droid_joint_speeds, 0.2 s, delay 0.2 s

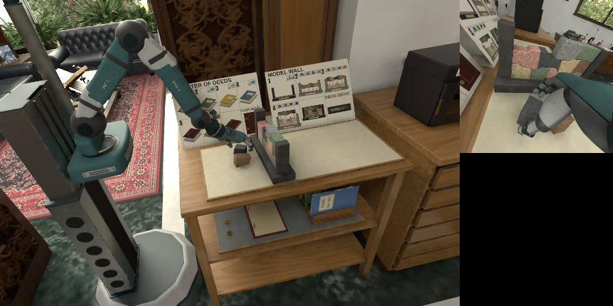R joints 2 37 123 -23 37, 597 10 60, 21 35 -91, 86 -51 0, 72, tips 15 3 125, 24 89 125, 6 91 126. Torso joints 650. Base. Camera 411 -934 733, 12 80 -59, 97 -22 -11

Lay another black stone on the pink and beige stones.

[0.00, 0.00, 0.00, 0.00, 0.00, 0.37, 0.000, 0.012, 0.000, 0.000, -0.017, 0.000, 0.000, -0.021, 0.000, 0.000, 0.000, 0.000, 0.00]
